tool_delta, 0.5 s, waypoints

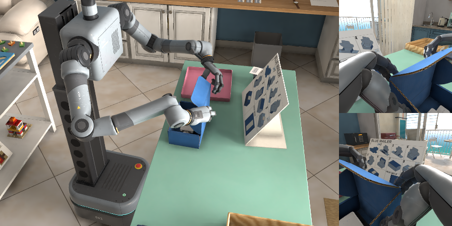R 120 1015 1207, 6 75 65, 98 -18 11, 62, tips 17 2 124, 27 81 125, 6 80 125, -13 40 67. L 171 1012 1395, -28 75 -60, -78 18 59, 65, tips 17 0 124, 27 -82 125, 6 -81 125, -13 -40 67. Base. Camera 1985, -1 64 77, 100 2 0

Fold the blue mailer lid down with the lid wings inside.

R502461519500500500482t500515499i500496499m500496499r500500498 L501538518500500500478t501482499i500505499m500507499r500500495 B500500500
